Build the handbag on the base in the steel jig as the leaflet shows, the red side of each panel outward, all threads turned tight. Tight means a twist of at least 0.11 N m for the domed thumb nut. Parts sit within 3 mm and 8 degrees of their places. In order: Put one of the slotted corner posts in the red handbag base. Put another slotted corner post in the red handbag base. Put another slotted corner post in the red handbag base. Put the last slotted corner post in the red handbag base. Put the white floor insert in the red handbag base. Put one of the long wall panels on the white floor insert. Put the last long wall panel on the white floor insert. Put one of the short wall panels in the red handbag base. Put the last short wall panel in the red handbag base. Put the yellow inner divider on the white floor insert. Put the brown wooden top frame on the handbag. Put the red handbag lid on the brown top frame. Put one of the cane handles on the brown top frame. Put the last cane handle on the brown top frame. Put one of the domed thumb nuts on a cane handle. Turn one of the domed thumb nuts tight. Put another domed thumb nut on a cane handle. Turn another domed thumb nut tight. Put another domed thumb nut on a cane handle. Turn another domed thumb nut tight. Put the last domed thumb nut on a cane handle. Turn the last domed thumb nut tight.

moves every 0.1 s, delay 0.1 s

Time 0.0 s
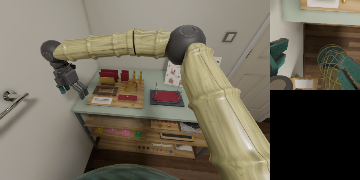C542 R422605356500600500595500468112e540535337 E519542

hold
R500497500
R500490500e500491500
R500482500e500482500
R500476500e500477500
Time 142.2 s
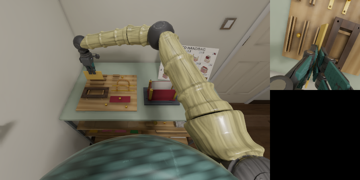C551 R419642410499600500501500400003e530558372 E490551

R514443501
R534464502
R554488502500500500500
R565500503
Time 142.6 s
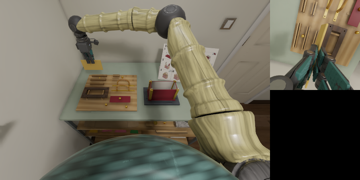C551 R427619410499600501501501400003e540545371 E490551

R567501503
R565502502
R564502502500500499500
R565502503
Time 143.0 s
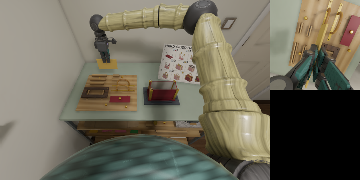C551 R455619411498600501501501400003e567543370 E490551

R566502503e558503489
R565503502
R565503502500500499500
R565502501
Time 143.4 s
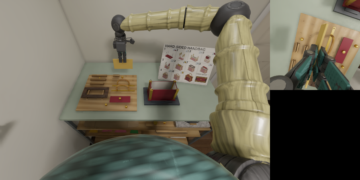C551 R483619413499600502501502400003e593543365 E490551

R565501499
R564502494
R563502487500499499500e555508471
R560502477
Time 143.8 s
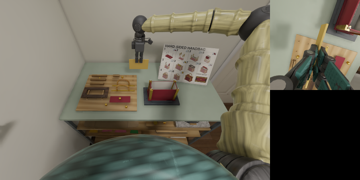C551 R512620412499600502501502400003e617544355 E490551

R556501468500500499500
R549501459
R544501454500500500500
R540503452
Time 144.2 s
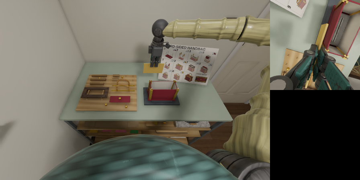C551 R536620399499600504501504400003e640547340 E490551

R536506454e539517461
R525520468
R513534484
R504542494
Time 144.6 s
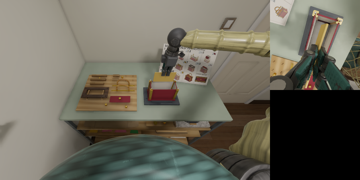C551 R551625381498600504502504400003e657553324 E490551

R500540498
R500533498
R499526499
R499520499
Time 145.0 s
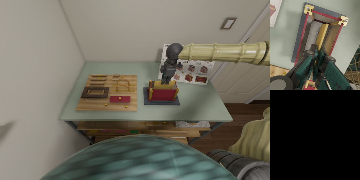C551 R553641380499600503501503400003e657558325 E490551

R499514500
R500509500e500507501
R500507499
R500505499
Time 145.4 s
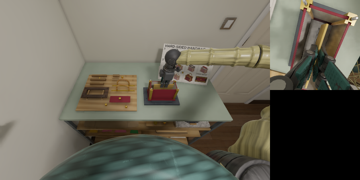C551 R553649380499600503501503400003e657561326 E490551

R499503500
hold
hold
hold
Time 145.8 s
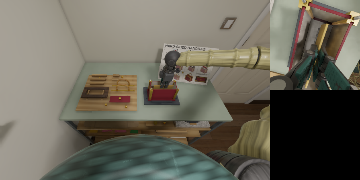C551 R553650380499600503501503400003e657561326 E490551

R500501500
R500502500501500499500
R500503499
R499504499
R499505499500499500500
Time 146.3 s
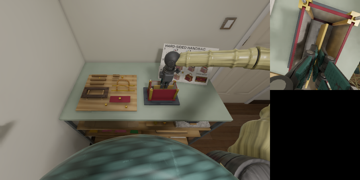C551 R553651380500600504501504400003e657562326 E490551

R499504500
R500504500
R500504500
R499504500
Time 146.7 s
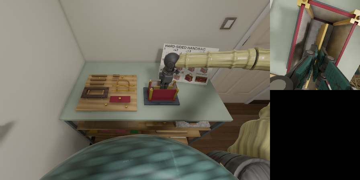C551 R553653380500600504502504400003e656562327 E490551

R499503501
R499503501500501500500
R499503500
R499502500
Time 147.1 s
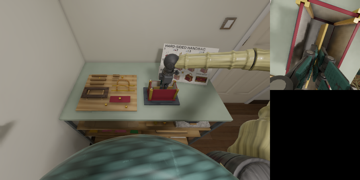C551 R552655380500600504502504400003e656563328 E490551

hold
hold
R500500500500500500516
hold
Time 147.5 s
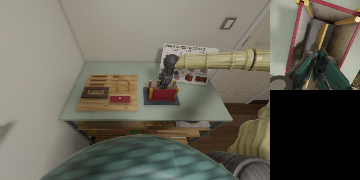C551 R552656380499600504501504400004e656563328 E490551

hold
R499500499
hold
hold
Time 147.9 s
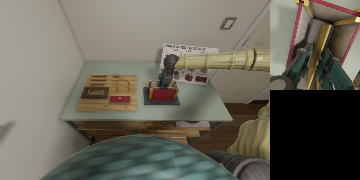C551 R552656380499600504501504400022e656563328 E490551

hold
R500489500
R498476500
R492462500
R483455499500500500540
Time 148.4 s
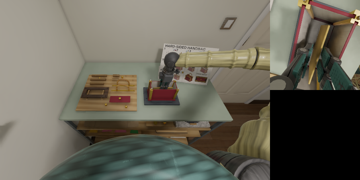C551 R552651380499600504501504400022e656561327 E490551

R464463500500500500540e479481520
R447479499499500499540e463484537
R438494499499500499540e453487544
R436502499499500500532e449489543
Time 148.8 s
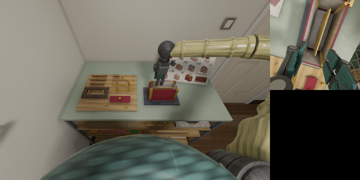C551 R538636380500600504501504400058e647553335 E490551

R436504499e446492541
R437505498e444496538
R436506499
R436506499500500501500
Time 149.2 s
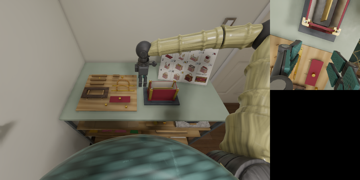C551 R510637379500600503501503400077e623550353 E490551

R436505498
R436504498500500501500e442501524
R436505499e441505521
R437506499e440506518
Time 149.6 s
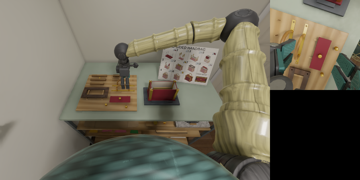C551 R483639378500600502501502400090e597548366 E490551

R437505499500500501500e440505514
R436504498e440506511
R436505498500500501500e439508508
R437505500500500501500e440509505
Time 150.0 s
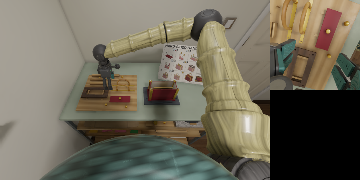C551 R455641377500600501501501400090e570551372 E490551

R437506499e441510502
R439506499500500501500e442510499
R442505499e444510496
R447507499e451514495
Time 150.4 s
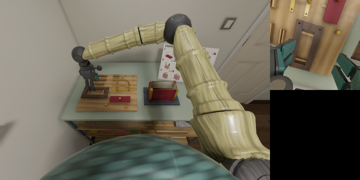C551 R428644377500600500501500400090e543555373 E490551

R459514499e460515495
R472520500500500501500
R486522501
R495519501
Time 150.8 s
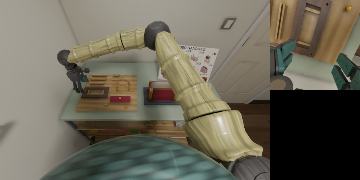C551 R409649376501600499501499400090e525561371 E490551

R499514501
R500510501
R500506501
R500504500
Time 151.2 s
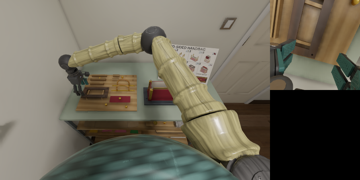C551 R407656376500600500501500400090e522565371 E490551

hold
hold
hold
R506507500500500500460
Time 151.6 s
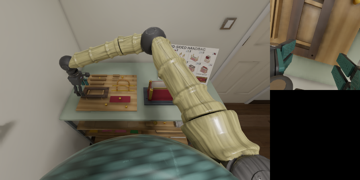C551 R407657376500600500501500400090e522566371 E490551

R512514500500500500460
R518520500500500500460
R520524500500500500470
R519526500
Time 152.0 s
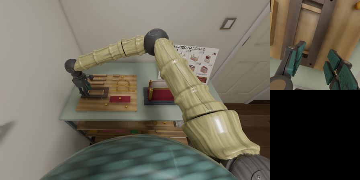C551 R413664376500600500501500400047e526568372 E490551

R516525500
R509521500
R504517499
R500509499
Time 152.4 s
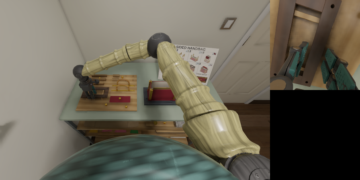C551 R419674377500600500501500400041e530573373 E490551

hold
R500500500
R500500500501500500460
R500500500500500500460
